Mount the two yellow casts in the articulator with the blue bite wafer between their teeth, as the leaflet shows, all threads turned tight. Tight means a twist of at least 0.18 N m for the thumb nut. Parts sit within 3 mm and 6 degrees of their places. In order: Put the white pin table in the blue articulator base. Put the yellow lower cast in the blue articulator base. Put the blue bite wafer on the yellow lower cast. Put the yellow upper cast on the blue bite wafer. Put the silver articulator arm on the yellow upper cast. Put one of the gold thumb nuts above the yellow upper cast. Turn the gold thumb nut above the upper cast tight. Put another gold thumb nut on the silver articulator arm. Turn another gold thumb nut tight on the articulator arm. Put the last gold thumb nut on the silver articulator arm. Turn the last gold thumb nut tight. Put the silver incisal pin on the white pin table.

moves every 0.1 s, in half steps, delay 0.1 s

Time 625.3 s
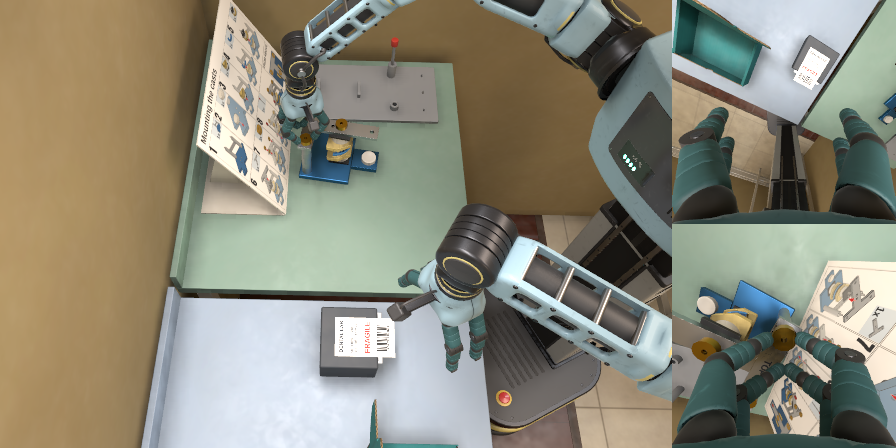C561 R486749442500600500406500467020t519482631i519518631m481507627r481494627e547646446 L539688317500600500456500590111t519566631i519434631m481434631r481566631e607643284

R504496499500498500500t500503500i500495499m500499500r500501500
R502496499500494500500t500499500i500501500m500501500r500499500
R502498499500488500500t500497500i500503500m500503500r500497500
R501498498500484500500t500495499i500505499m500505500r500495500
R501498498500482500500t500494500i500505499m500510502r500488502
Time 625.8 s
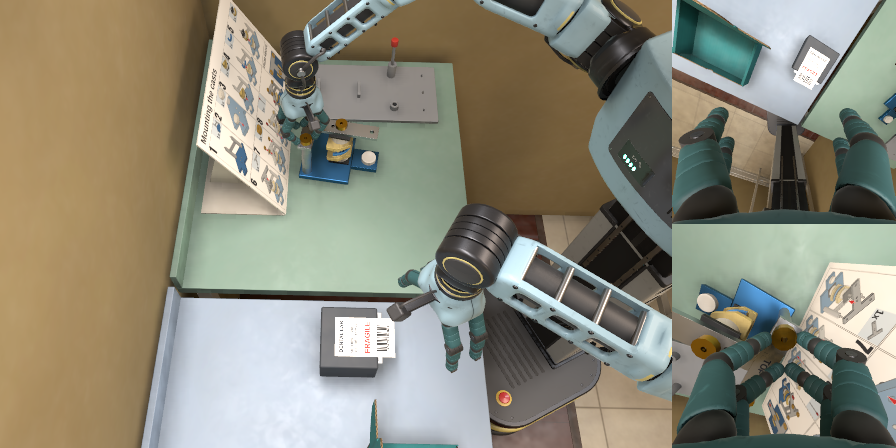C561 R486748441500600500408500461026t519479631i519521631m481509627r481492627e547646446 L539688317500600500456500590111t519566631i519434631m481434631r481566631e607643284

R501498498500482500500t500497500i500503500m500512503r500487503
Ri500501500m500511503r500488503
hold
Rm500504501
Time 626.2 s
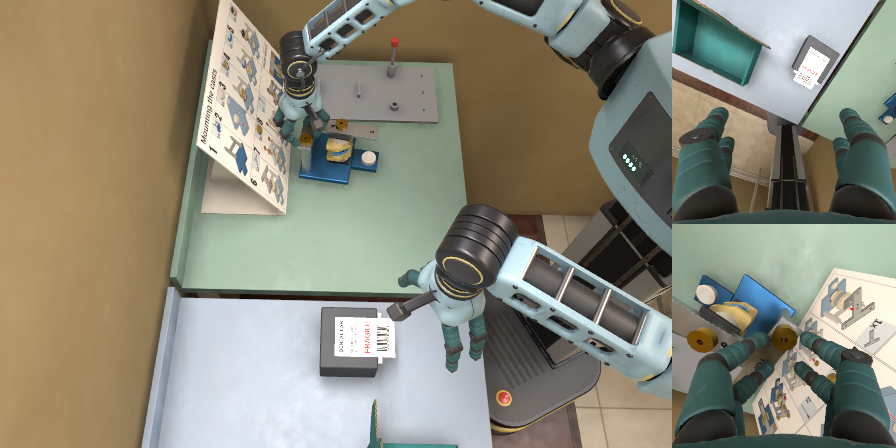C561 R485749441500600500411500454032t519476631i519524631m481521630r481479630e547647446 L538688317500600500456500590111t519566631i519434631m481434631r481566631e607643284

Rm500503501r500498501
hold
Rr500499500
Rr500499500
Rt500505500i500495500m500495500r500505500
R504496499499502502500t500509500r500505500
R504496499499506502500t500504500i500495500
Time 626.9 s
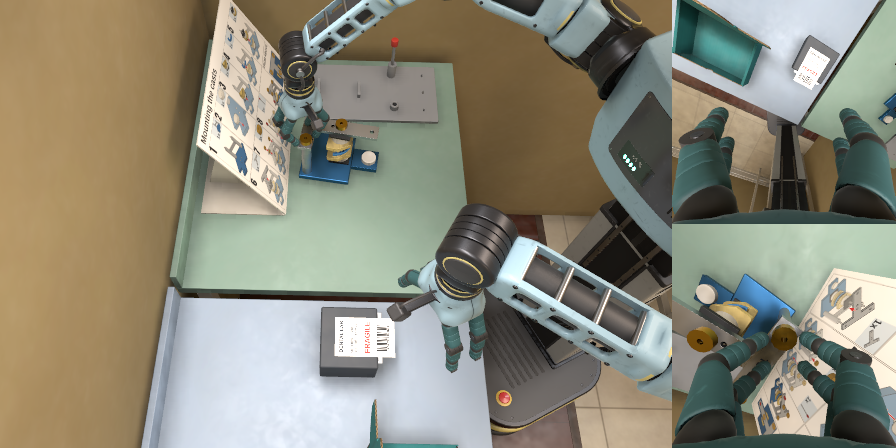C561 R485749441500600500411500454028t519478631i519523631m481522631r481478631e547647446 L539688317500600500456500590111t519566631i519434631m481434631r481566631e607643284

R506496500500516500500t500502500i500495500m500495500r500505500
R508498500500524500500t500499500i500499500m500495500r500505500
R506498500500522500500t500503499i500496499m500497499r500503499
R506498500500514500500t500507498i500490497m500493497r500507497
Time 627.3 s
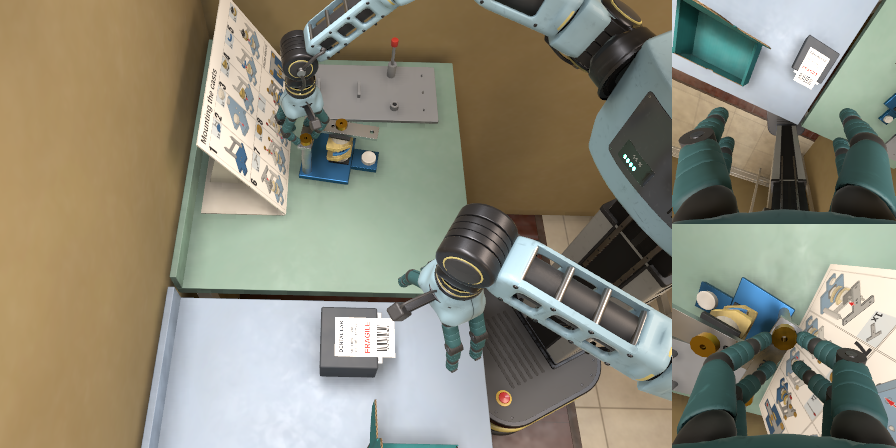C561 R486748441500600500407500464023t519480631i519520631m481516631r481484631e547646446 L538688317500600500456500590111t519566631i519434631m481434631r481566631e607643284

Rt500511496i500484494m500488494r500512494
Rt500511496i500484494m500488495r500512495
Rt500512496i500483493m500490496r500510496
Ri500483494m500495499
